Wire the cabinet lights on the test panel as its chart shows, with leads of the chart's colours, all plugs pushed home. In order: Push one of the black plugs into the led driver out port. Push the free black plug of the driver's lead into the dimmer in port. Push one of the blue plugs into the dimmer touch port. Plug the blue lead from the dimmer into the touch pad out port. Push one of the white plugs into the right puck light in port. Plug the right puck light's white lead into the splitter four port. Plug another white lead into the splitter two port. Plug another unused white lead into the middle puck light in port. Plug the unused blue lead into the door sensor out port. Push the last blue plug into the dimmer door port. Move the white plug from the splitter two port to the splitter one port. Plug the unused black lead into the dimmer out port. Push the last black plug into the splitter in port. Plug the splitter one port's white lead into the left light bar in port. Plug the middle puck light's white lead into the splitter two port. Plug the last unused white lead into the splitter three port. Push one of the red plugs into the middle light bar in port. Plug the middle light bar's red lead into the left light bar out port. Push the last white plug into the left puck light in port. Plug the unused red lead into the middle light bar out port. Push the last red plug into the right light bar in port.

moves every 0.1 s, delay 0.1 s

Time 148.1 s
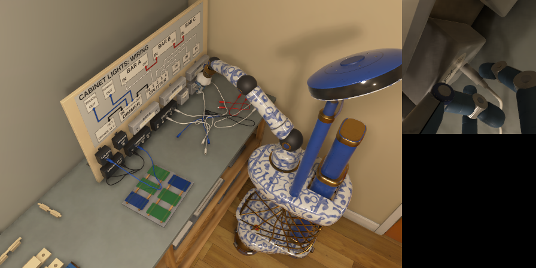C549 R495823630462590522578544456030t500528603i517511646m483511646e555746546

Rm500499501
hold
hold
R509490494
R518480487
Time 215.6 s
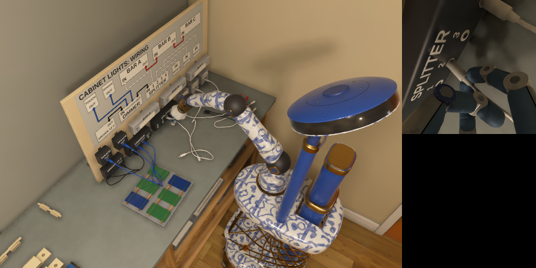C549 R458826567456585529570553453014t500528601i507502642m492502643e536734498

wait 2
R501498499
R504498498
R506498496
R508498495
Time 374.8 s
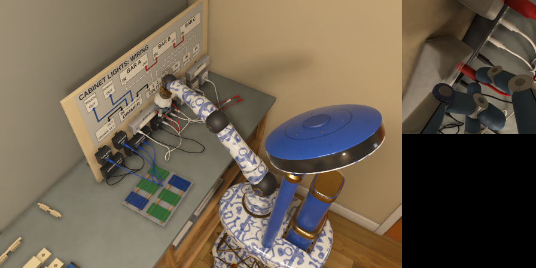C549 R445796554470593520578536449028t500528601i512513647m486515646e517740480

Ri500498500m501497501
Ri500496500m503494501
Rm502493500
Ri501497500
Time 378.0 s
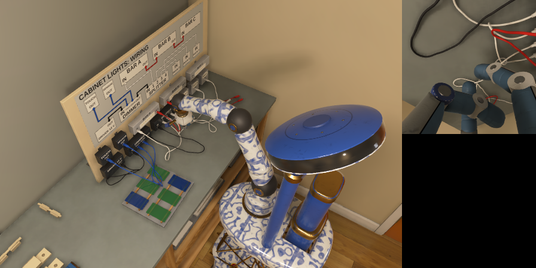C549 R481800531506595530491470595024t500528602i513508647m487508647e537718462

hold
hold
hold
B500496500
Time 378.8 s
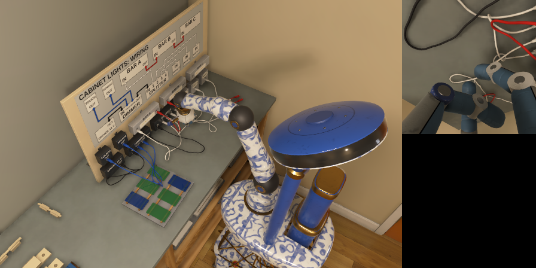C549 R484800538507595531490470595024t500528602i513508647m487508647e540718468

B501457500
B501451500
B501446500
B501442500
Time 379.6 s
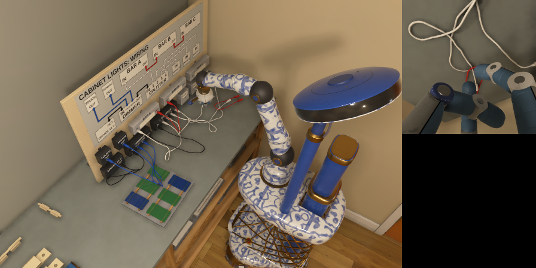C549 R510800576507595530490470595024t500528602i513508647m487508647e566718507

B502441500
B502445500
B501449500
B501455500
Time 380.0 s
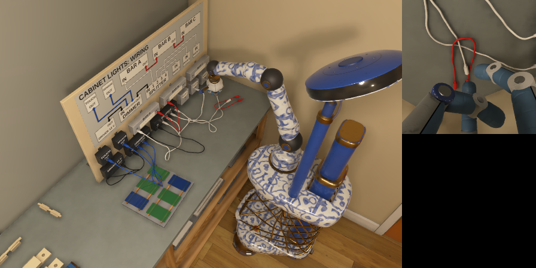C549 R523800596507595530490470595024t500528602i513508647m487508647e579718527

B501462500
B501469500
B500476500
B500485500
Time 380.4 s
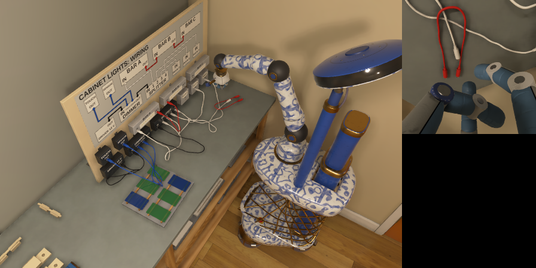C549 R531800608507595530490470595024t500528602i513508647m487508647e587718538

hold
hold
hold
hold
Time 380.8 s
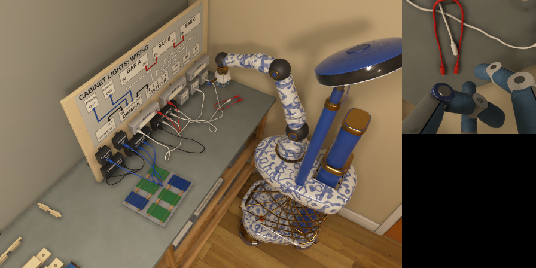C549 R532800609507595530490470595024t500528602i513508647m487508647e587718539

R501500502500493496500
R501501503499485492500
R501502503499478488500
R502503501498473486500
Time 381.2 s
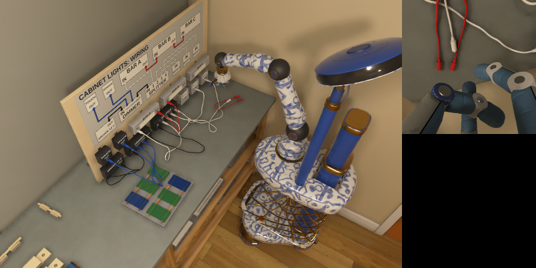C549 R532801610511594531469473591024t500528602i513508647m487508647e586719540

R502503499498469484500
R502503500497468483500
R502503500496468483500
R502504500495469482500
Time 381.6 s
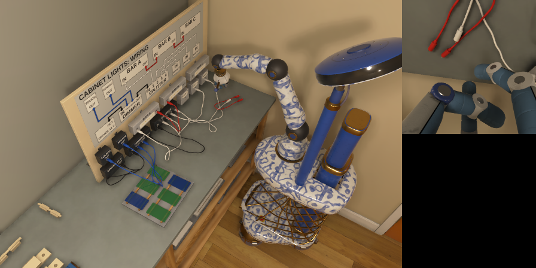C549 R533802609518592533427490568024t500528602i513508647m487508647e584720542

R502504500495469482500
R502504500494469482500
R502505500493469482500
R501506500492469482500
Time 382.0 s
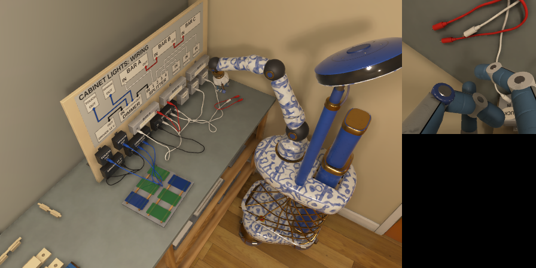C549 R534804609527590535405517528024t500528602i513508647m487508647e582722544

R501506500492470481500
R502507500491470481500
R501508500490470481500
R502510500490471481500
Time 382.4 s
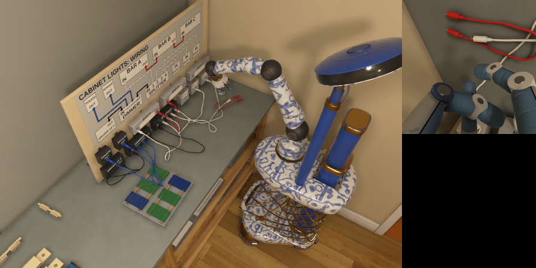C549 R535807609535586537412544481024t500528602i513508647m487508647e579725547

R501511500491474482500
R502513500491477484500
R502519499493483489500
R503526499495489493500
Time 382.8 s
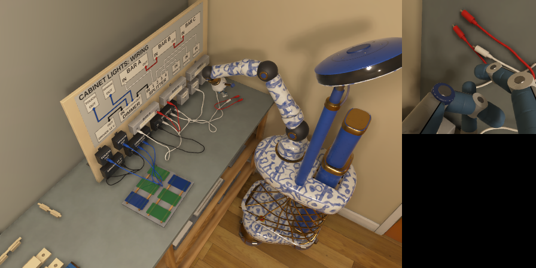C549 R536811610541583539434556450024t500528602i513508647m487508647e576728549

R503529499
R502528500
R501517500500500500500
hold
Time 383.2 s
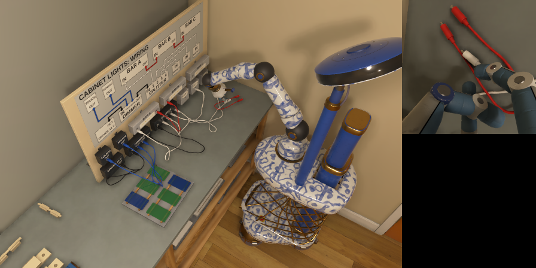C549 R537823609542582539440557444024t500528602i513508647m487508647e573732552

hold
hold
R504508504500499500500
R508517507500497500500
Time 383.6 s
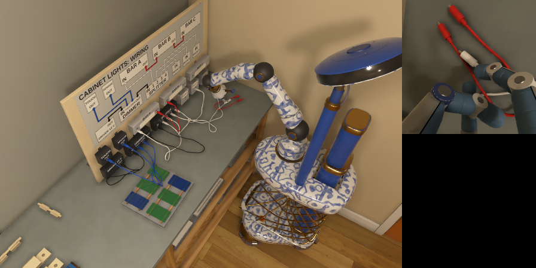C549 R537824609542582539440557444024t500528602i513508647m487508647e573732552

R507519507
R505516504
R502513502
R501511501
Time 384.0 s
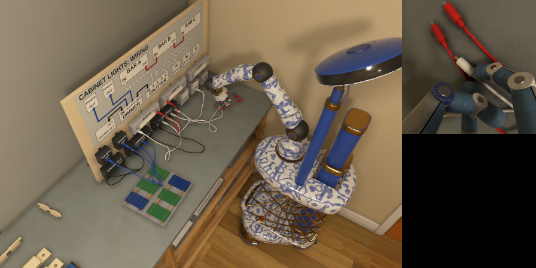C549 R539832612541582540441557443024t500528602i513508647m487508647e572734554

R501506501
hold
Ri501502501m499502501
Ri502503501m499503501
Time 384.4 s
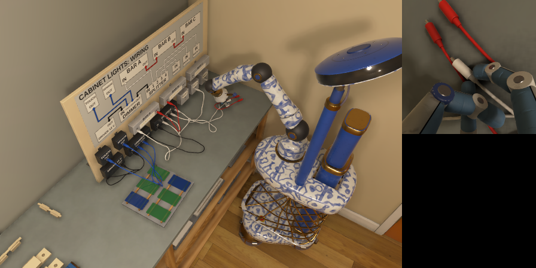C549 R540833612541582540441557443022t500528602i513506646m487506646e571734554

Ri492497499m509497499
Ri484492490m517492490
Rt500500499m515492490
R500500500i488496492m511496492
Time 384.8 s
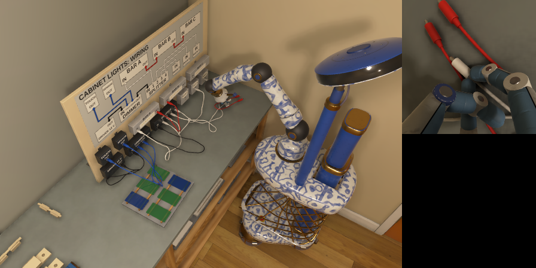C549 R540834612541582540441557443014t500528602i509501644m492501644e571735554

Ri490500495m509501495
Rt500500501m509502496
Ri491501496
hold
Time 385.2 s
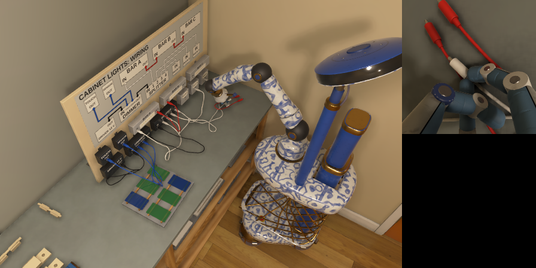C549 R540834612541582540441557443015t500528602i508502643m491502643e571735554

hold
R500500500
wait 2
Rt500500498i484493489m517494489
Rt500500499
Ri484494489m516494489
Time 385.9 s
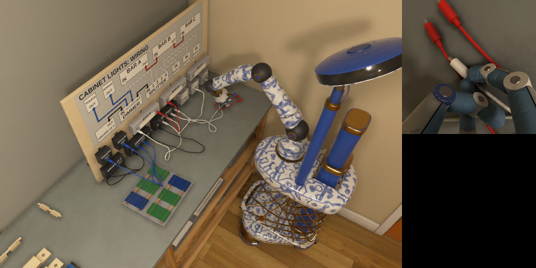C549 R540834612541582540441557443014t500528601i508500642m492500642e571735554

Rt500500501i484498491m515497491
Rm515499491
Rm515499492
hold
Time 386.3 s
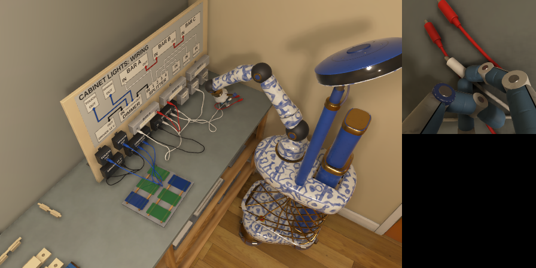C549 R540834612541582540441557443014t500528602i508499642m492499642e571735554

hold
hold
R499484499
R497469497
R493462493498496500500
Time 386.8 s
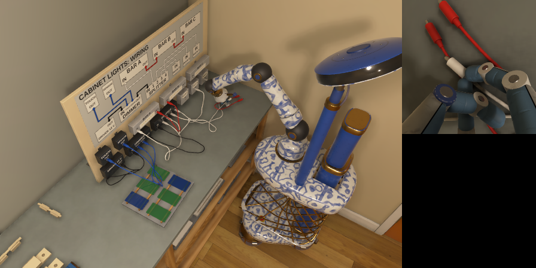C549 R539829612541582540441557443014t500529602i508499642m492499642e573732553

R489465490496492500500
R487471490493485501500
R487478490490479502500
R487485489489475502500
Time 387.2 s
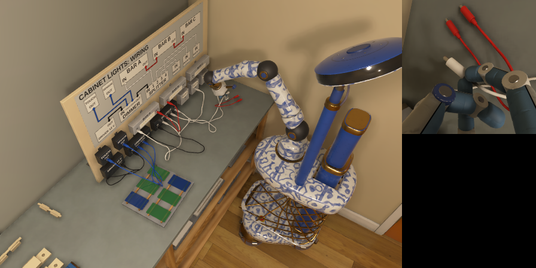C549 R534816608533585540451552430014t500529602i508499642m492499642e580726549

R486489489489471502500
R485491490490469502500
R485493491492469503500t500499498
R485496491494469504500
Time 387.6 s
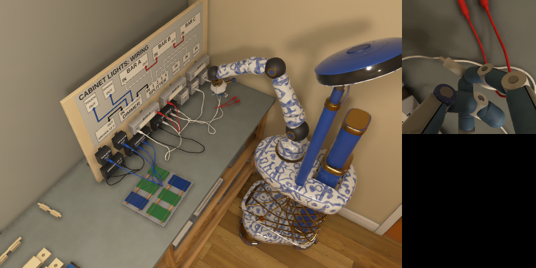C549 R528811604514592537485539409012t500528602i507499642m493499642e587721548

R484498491495468504500e518494503
R484500491497468504500
R483501492498468504500t500500501
R481502492500468505500
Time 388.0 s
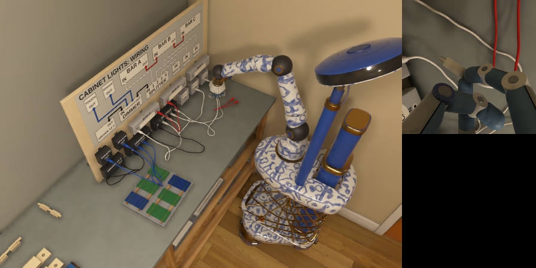C549 R520811600493594533527534410012t500527600i507499642m493499642e593719549

R480504493502468506500
R477506494504469506500
R475508495505471506500
R473511497505475505500
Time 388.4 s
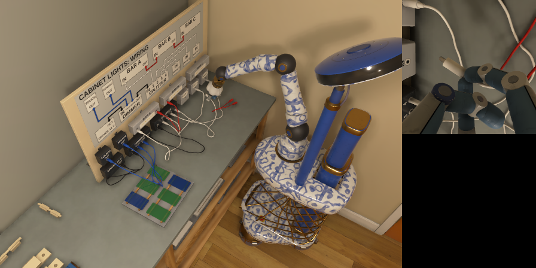C549 R512812597475592530558539428012t500527601i507499642m493499642e595720551

R470513500504481504500
R466517505503488503500
R464519509
R468518511
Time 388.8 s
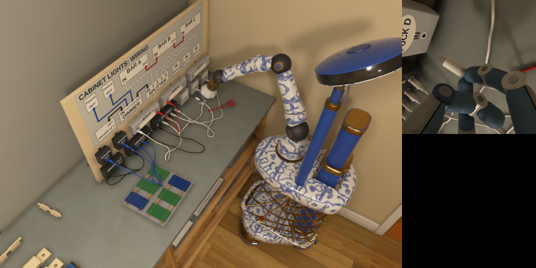C549 R496819598462589526574546451012t500528601i507499642m493499642e588728560

R476515511500500501500
R487508508
hold
hold
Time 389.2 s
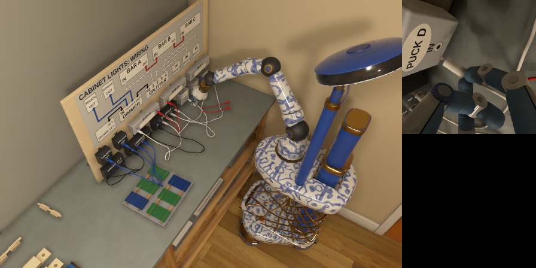C549 R488824601461589525574546451012t500528601i507499642m493499642e583733564

hold
R500501500
R500501501
R498503502499501498500
